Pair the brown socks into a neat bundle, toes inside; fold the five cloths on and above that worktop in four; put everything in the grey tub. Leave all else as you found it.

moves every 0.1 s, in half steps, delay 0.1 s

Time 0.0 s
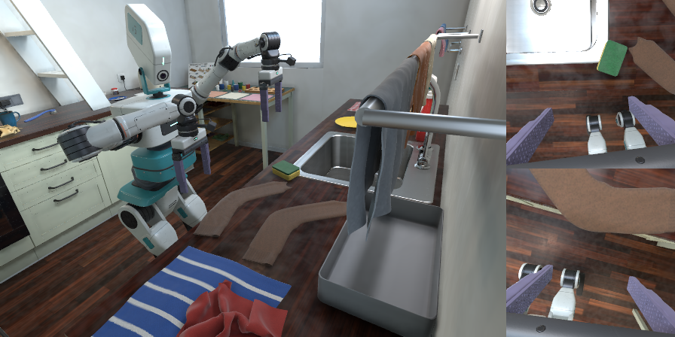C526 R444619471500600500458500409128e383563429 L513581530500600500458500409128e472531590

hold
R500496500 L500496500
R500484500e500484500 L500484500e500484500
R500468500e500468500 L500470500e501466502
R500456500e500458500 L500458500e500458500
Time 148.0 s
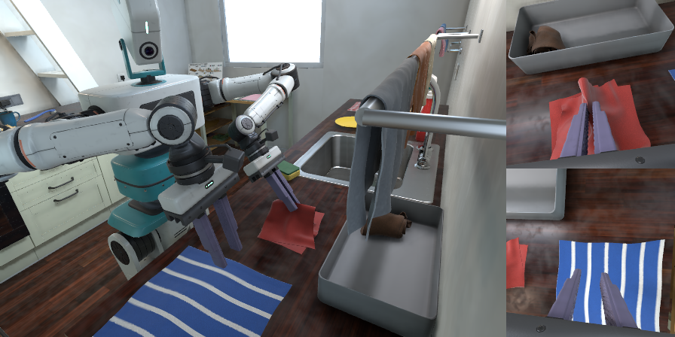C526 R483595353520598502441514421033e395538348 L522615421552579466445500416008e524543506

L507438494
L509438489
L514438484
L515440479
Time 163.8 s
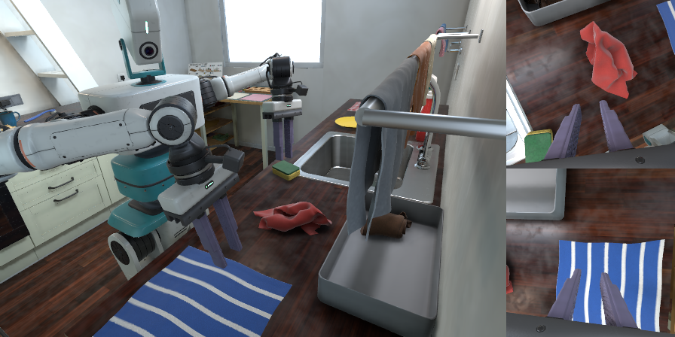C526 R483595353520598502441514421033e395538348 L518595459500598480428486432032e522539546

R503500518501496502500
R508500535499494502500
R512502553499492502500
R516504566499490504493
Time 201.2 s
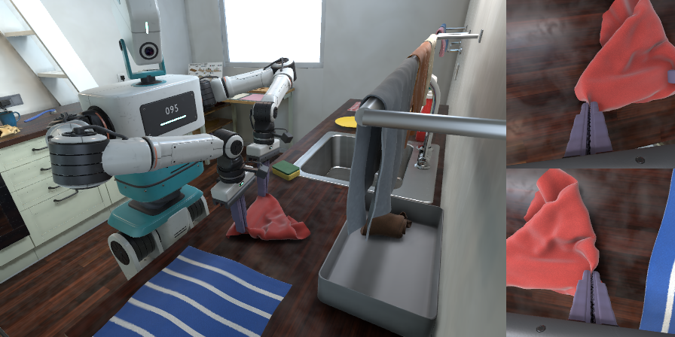C526 R485629415505599509448511415002e426545359 L500625454493599488448486416002e526541533

R520512490 L504510499
R514510492 L502506501
L502504501
hold
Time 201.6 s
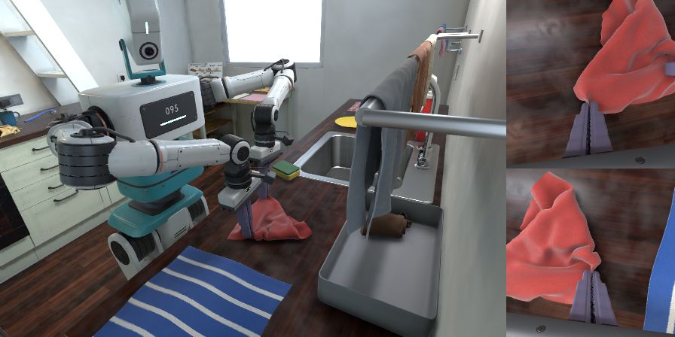C526 R488632413505599509448511415002e428547360 L500627454493599488448486416002e526542532

R501500498
hold
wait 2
R499500498500500500511
hold
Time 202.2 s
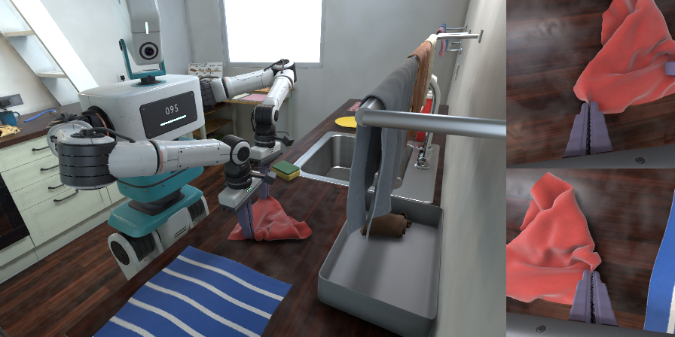C526 R489632413506599509448511415002e428547360 L500627454493599488448486416002e526542532

hold
hold
R502500499498500501507
hold
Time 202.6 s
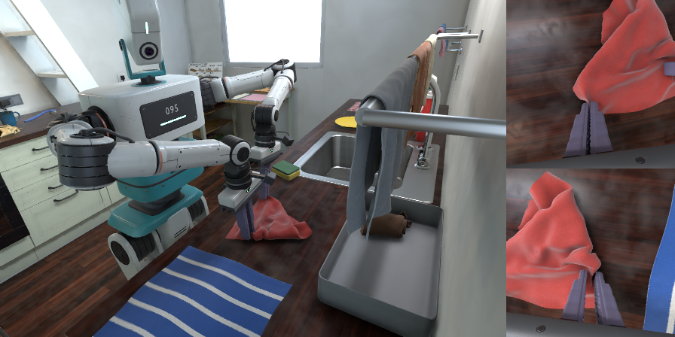C526 R488632413506599509448511415020e428547360 L501627454493599488448486415002e526542532

R499500498500500500507
R496500495
R496500493500500500505
R496500493
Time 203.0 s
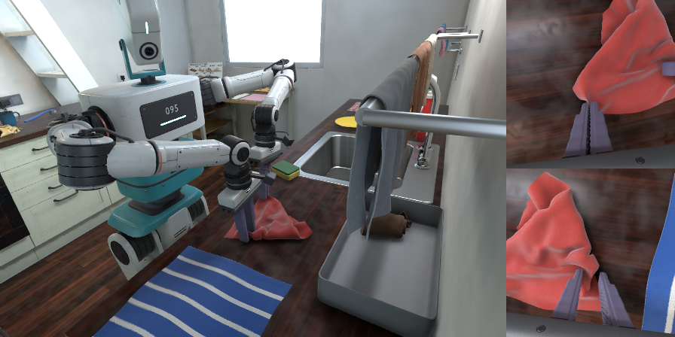C526 R488632412505599509448510415027e428547360 L501627454493599488448486415002e526542532

R494500493
R494500493
R496498493
R495486497500498500500
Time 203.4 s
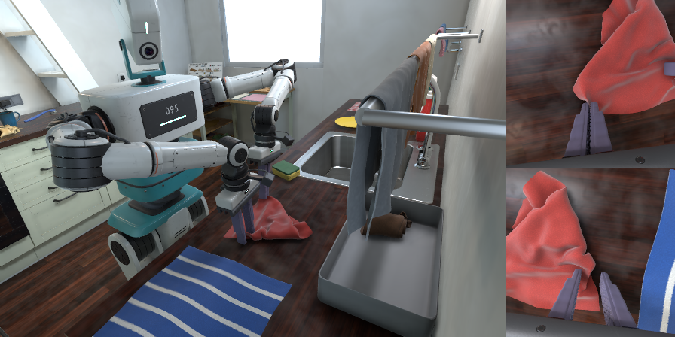C526 R487632411505599509448510415032e426547359 L501627454493599488448486415002e526542532

R490476503
R486482508496494501500
R481494514493490504500
R476502517493488504500
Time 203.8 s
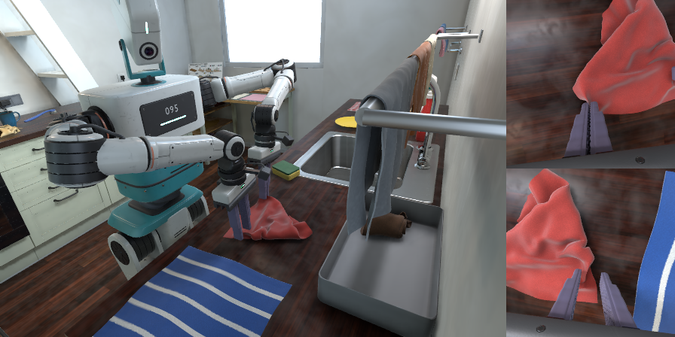C526 R484628411505600507451508413032e425545359 L500627454493599488448486415002e526542532

R472504518493488504500
R480502512
hold
hold
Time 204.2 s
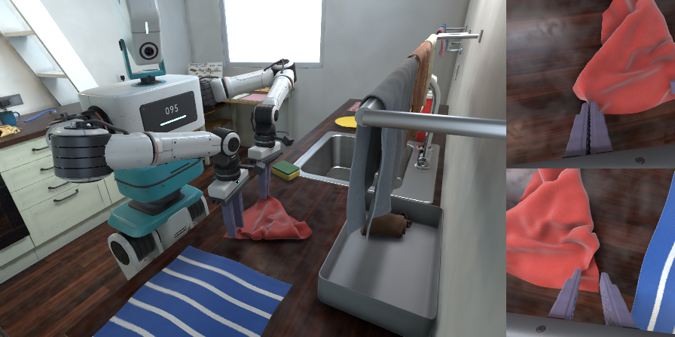C526 R480628414502600503456504410032e427543360 L501627454493599488448486415002e526542532

hold
R494502508500498500500
R487502514
R486502516498498501500
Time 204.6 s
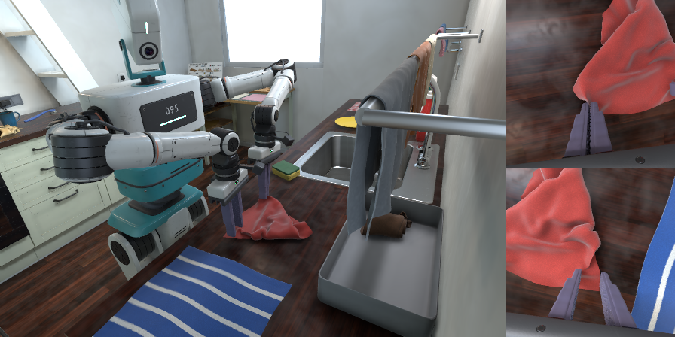C526 R479629415502600503457504410032e427543360 L501627454493599488448486415002e526542532

R489502513499498502500
R492508508501498502500
R497514503
R498516501
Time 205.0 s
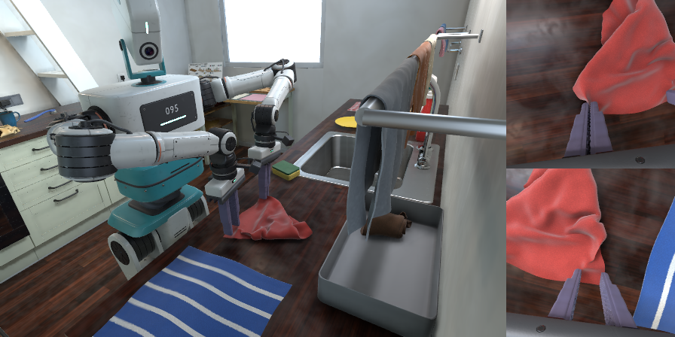C526 R477630418501600503458503409032e428544361 L501627454493599488448486415002e526542532

R500514500
R500510500
R500508500
hold
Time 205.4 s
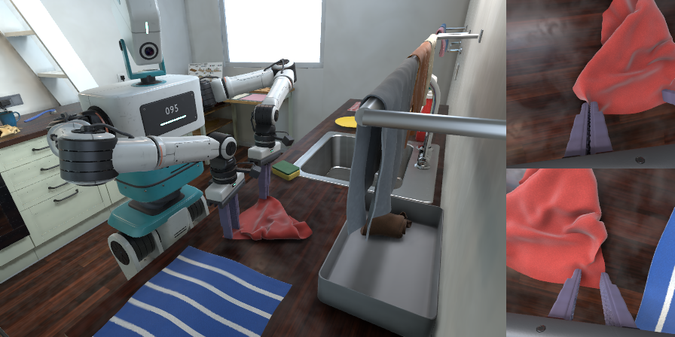C526 R477633418501600502458503409032e429545361 L501627454493599488448486415002e526542532

R500504500500500500495 L500500500
hold
hold
hold
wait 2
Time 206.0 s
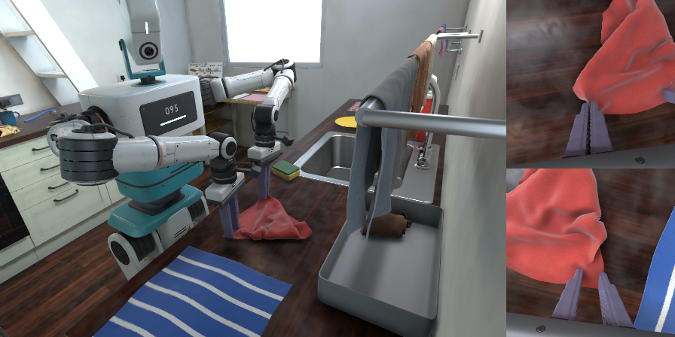C526 R477633418501600502458502409027e429545361 L500627454493599488448486415002e526542532

R500504500500500500495
hold
hold
hold
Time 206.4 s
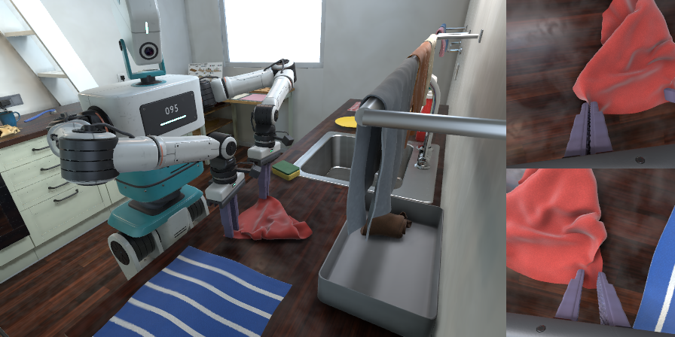C526 R477633418501600502458502409022e429545361 L500627454493599488448486415002e526542532

R500504500502500499496
hold
hold
R501504502500500500495
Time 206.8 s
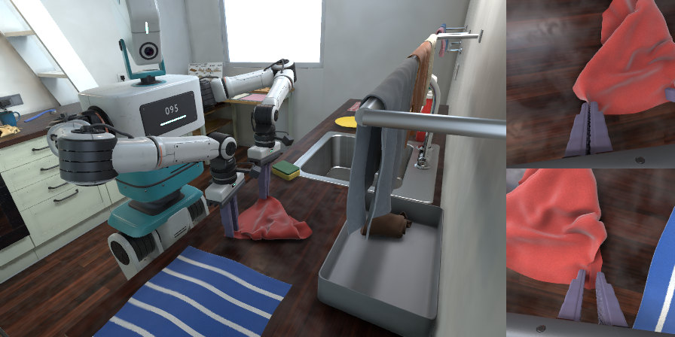C526 R477633418501600502458503409019e429545361 L500627454493599488448486415002e526542532

hold
hold
R500504500500500500493
R500504500500500500493
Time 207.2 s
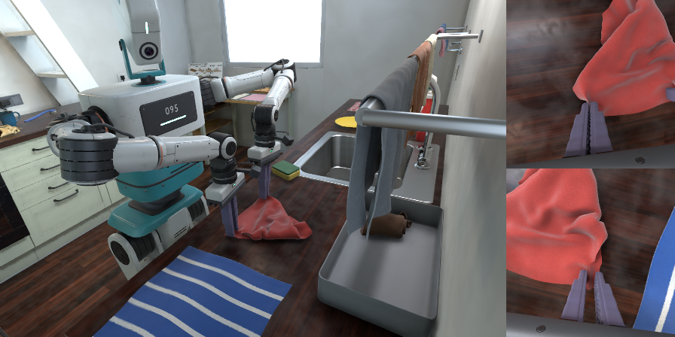C526 R477633418501600502458502409005e429545361 L500627454493599488448486415002e526542532

R500504500500500500495
hold
hold
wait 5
R505492496501502498500 L505492496499500498500
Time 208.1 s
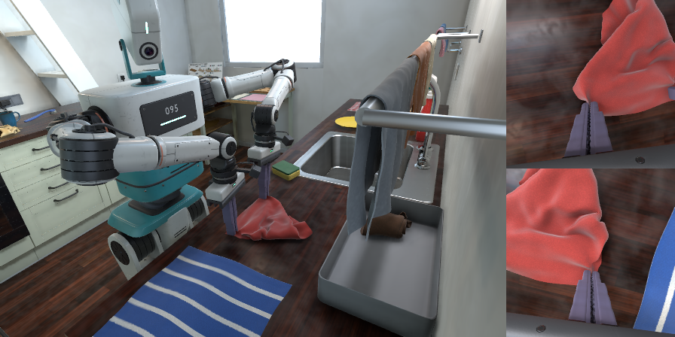C526 R477633418501600502458502409002e429545361 L500627454493599488448486415002e526542532

R513478494500504494500 L511484495497500497500
R518460491501506489500e484472494 L517476493496500493500
R522450490501508487500 L519468495495500491500
R526442489503510487500 L521460492493500491500
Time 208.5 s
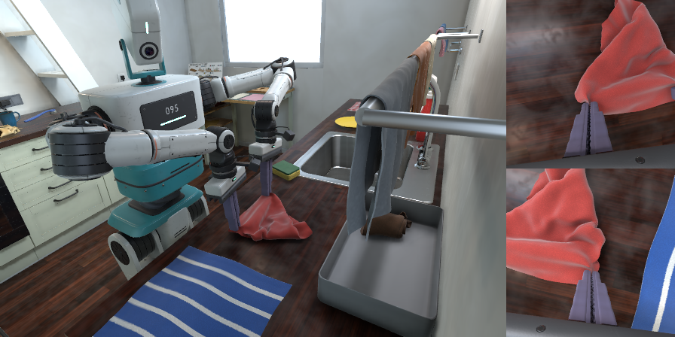C526 R480626416507600503455506411002e427542360 L503623453497599486448486416002e525540533

R526436489502510485500 L522454490493500489500
R524432489500510484500 L523448492492500488500
R523432492496508485500 L523446492492500488500e490470515
R523432492494506485500 L523440492492500486500
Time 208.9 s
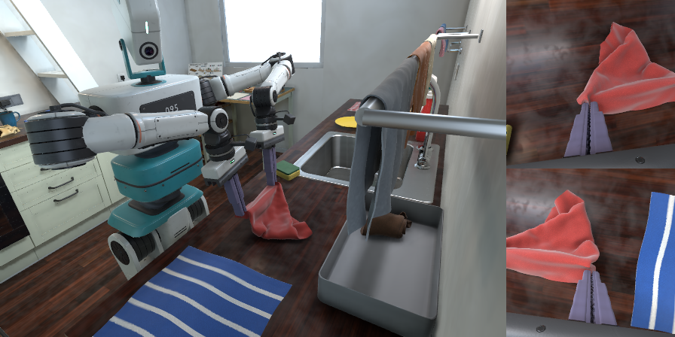C526 R485612414519598502450512414002e422536359 L508612451505598480447486416002e524536536

R523430492492504486500 L523434494492500486500
R521430492492504486500 L521430494492500486500
R519430493492504486500e488460510 L519428495490500486500
R515428494491502484500e487458512 L518426497491500484500
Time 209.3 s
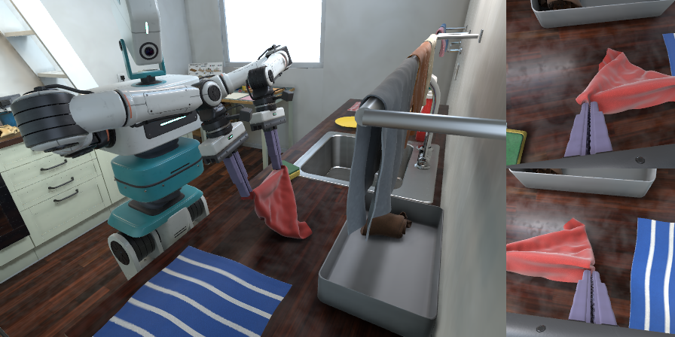C526 R490598413529596497449513415002e419529360 L512599450515596475446487417002e521530539

R512428497489502484500 L514426498491500484500
R507430496490504486500 L508426498492500486500
R503430497490504488500 L504428499492500488500
R502428499492502488500 L504428499492500488500e482472511
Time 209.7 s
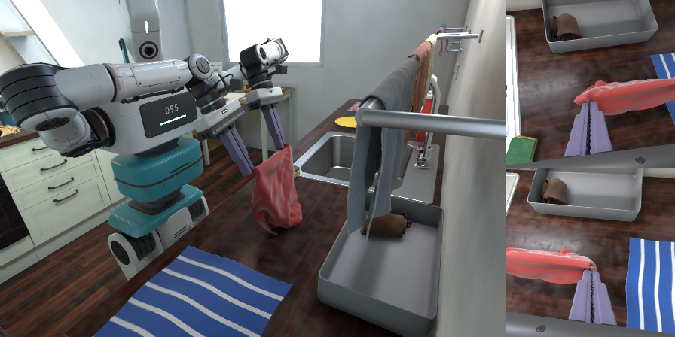C526 R493580412541591489448513415002e416520362 L515581449527591467444487418002e518524543

R502428499493502489500 L502430499492500488500e482472511
R499434498491502490500 L500434500495500489500e486476508
R498442501493502489500 L499442502495500491500e487480506
R498454501494502493500 L498452501495500491500e489484505
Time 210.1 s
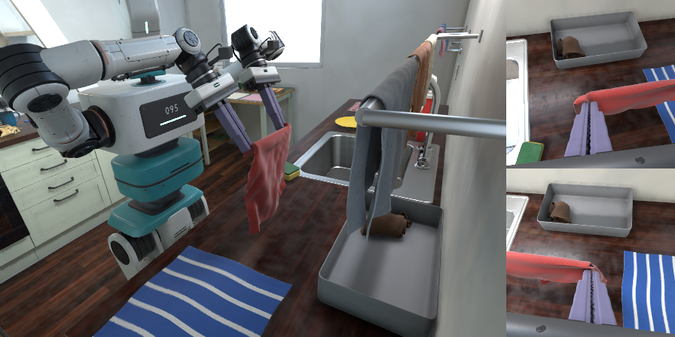C526 R493565412548586483449512415002e413513365 L516565449534586463443488419002e515519545

R498464499496502495500 L498466501496500493500e491488505
R498480499497500497500 L498482501
hold
hold
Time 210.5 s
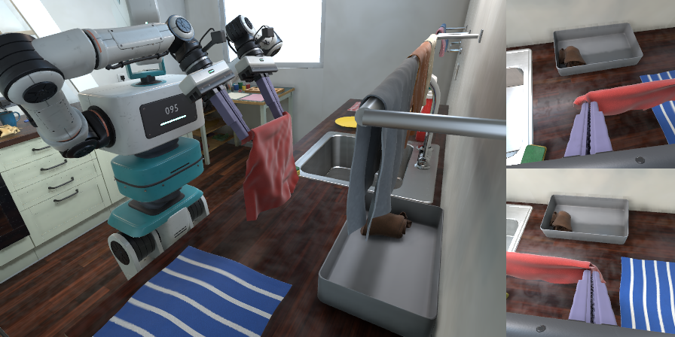C526 R492559412551584481449512415002e411510366 L515559449538584461442488419002e513516546

hold
hold
hold
hold
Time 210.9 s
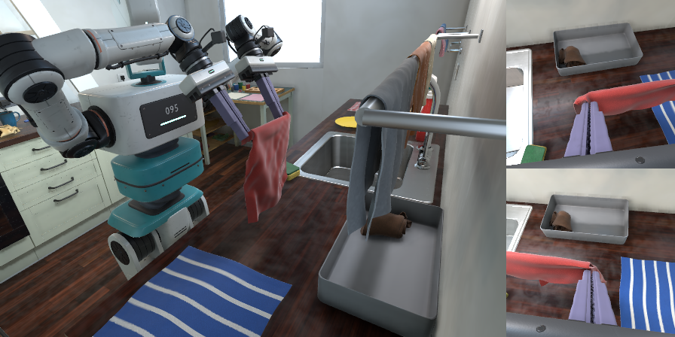C526 R492559412551584481449512415002e411510366 L515559449538584461442488419002e513516546

hold
hold
hold
R500500500
